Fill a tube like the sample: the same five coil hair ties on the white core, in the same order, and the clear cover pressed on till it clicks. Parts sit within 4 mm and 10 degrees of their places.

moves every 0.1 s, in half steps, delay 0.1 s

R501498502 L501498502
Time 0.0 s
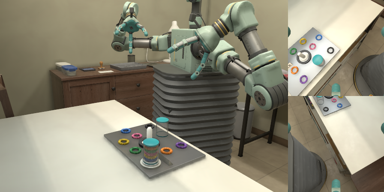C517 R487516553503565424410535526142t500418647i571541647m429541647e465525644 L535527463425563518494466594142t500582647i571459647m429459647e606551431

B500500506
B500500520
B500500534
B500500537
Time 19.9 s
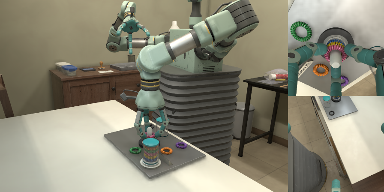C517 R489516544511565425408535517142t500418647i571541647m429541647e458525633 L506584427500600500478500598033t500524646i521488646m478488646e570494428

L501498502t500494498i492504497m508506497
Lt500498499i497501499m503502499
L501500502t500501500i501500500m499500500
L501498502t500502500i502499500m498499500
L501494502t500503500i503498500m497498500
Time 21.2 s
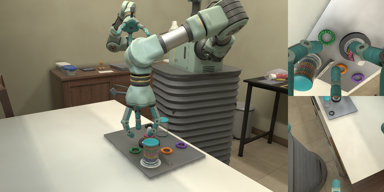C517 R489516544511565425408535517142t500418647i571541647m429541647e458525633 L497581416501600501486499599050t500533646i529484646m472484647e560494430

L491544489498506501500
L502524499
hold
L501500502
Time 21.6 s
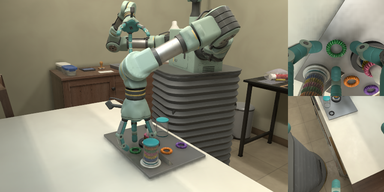C517 R489516544511565425408535517142t500418647i571541647m429541647e458525633 L495587414500600500489500599050t500533646i529483646m472484647e558499429

L501498504
hold
L501498502t500497500i497502500m504502500
L501506502t500496500i496502500
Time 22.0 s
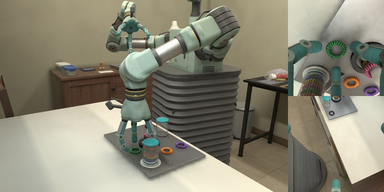C517 R489516544511565425408535517142t500418647i571541647m429541647e458525633 L495588415500600500489500599049t500533646i528484646m472484647e558499429

L501516502t500496500m505502500e484506504
L501518502t500496500i496502500m505503500e482504505
L501514502t500496500i496502500m504503500e484500505
Lt500496500i496502500m504503500e491502503
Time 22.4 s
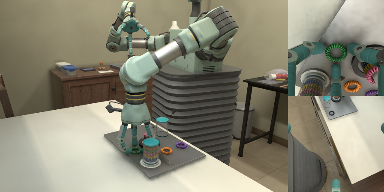C517 R489516544511565425408535517142t500418647i571541647m429541647e458525633 L495591415500600500489500599037t500527646i524486646m478487647e556499430

Lt500496500i496502500m504502500
Lt500501500i500501500m501500500
L501498502t500497499i495503498m505503498
L501488502502494501500t500494497i491505496m509505496
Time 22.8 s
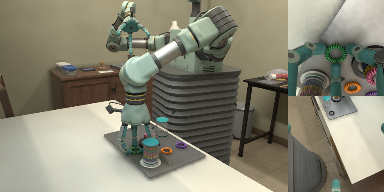C517 R489516544511565425408535517142t500418647i571541647m429541647e458525633 L495591415500600500489500599035t500526646i522487647m479488647e556499430

L503476503502486501500t500491497i489506495m511506495
L503458503500476500500
L505450506500470500500
L506446508500464500500
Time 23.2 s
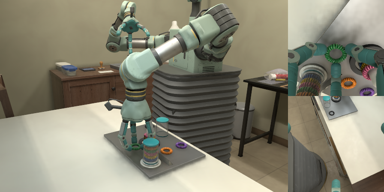C517 R489516544511565425408535517142t500418647i571541647m429541647e458525633 L495585415500600500476500597032t500525646i521487646m480488646e558496430

L508450509500460500500
L509454511500460500500
L512456514500460500500
L517462520500460500500
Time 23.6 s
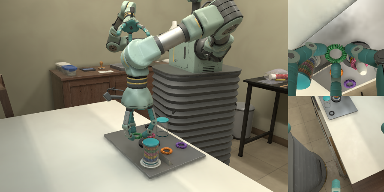C517 R489516544511565425408535517142t500418647i571541647m429541647e458525633 L497577416500600500453499588032t500525646i521487646m480488646e561491431

L523468526498458499500
L527478534500458500500
L531486537500460500500
L531494537501464498500
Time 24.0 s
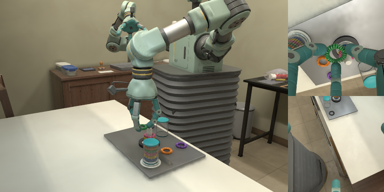C517 R489516544511565425408535517142t500418647i571541647m429541647e458525633 L501573421499600500431500572032t500525646i521487646m480488646e567487431

L531498535501468498500
L527502529500476500500
L520502523500484500500
L512502514500492500500
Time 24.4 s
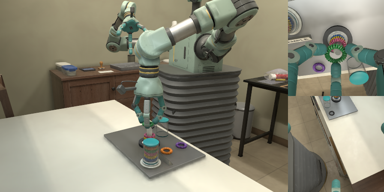C517 R489516544511565425408535517142t500418647i571541647m429541647e458525633 L506574426500600500420500560032t500525646i521487646m480488646e571486431

L506498508500496500500
Li491507496m509506496
hold
hold
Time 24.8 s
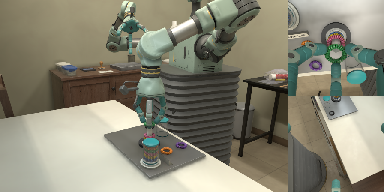C517 R489516544511565425408535517142t500418647i571541647m429541647e458525633 L507574427500600500419500558032t500525646i522488646m480489646e571486431

L501504502
L501514502
L501524502
L501530504
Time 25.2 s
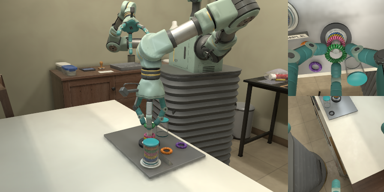C517 R489516544511565425408535517142t500418647i571541647m429541647e458525633 L507577427500600500419500558032t500525646i522488646m480489646e571487431

L501528504
L501522502
hold
L501502502
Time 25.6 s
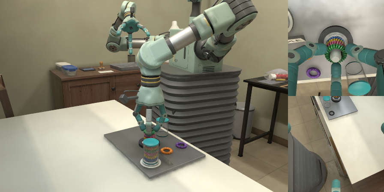C517 R489516544511565425408535517142t500418647i571541647m429541647e458525633 L507581427500600500419500558032t500525646i522488646m480489646e569489430

hold
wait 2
L501498502t500494497i493505497m507504497
L501500502t500498499i498502499m502501499
Lt500501500i501500500m499500500
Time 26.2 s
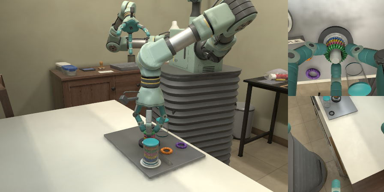C517 R489516544511565425408535517142t500418647i571541647m429541647e458525633 L506582427500600500419500558033t500526646i522488646m480489646e569489430

Lt500502500i502499500m498499500
L501494502t500503500i503498500m497498500
L504488501t500504500i503498500m496498500
L504472499500494500500t500505500i504497500m494496500
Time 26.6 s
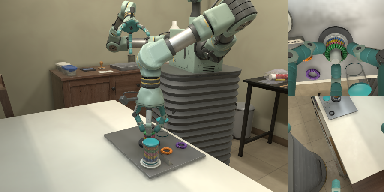C517 R489516544511565425408535517142t500418647i571541647m429541647e458525633 L507581427500600500419500558040t500529646i525486646m477487646e569489430

L510456495500488500500e514490502
L526448477500476500500
L546456458500466500500i502499500
L558484447500460500500
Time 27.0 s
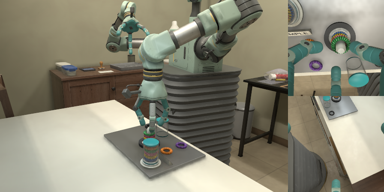C517 R489516544511565425408535517142t500418647i571541647m429541647e458525633 L511574423500600500412500547049t500533646i528484646m472484646e576487430

L556516446498458499500
L544548459499460498500
L529564473499464498500
L516564488500472500500
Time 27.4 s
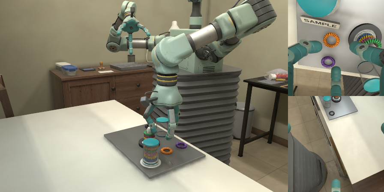C517 R489516544511565425408535517142t500418647i571541647m429541647e458525633 L519581415500600500403500523049t500533646i529483646m472484646e582492428

L507548496500482500500
L502524501
L501508502
hold
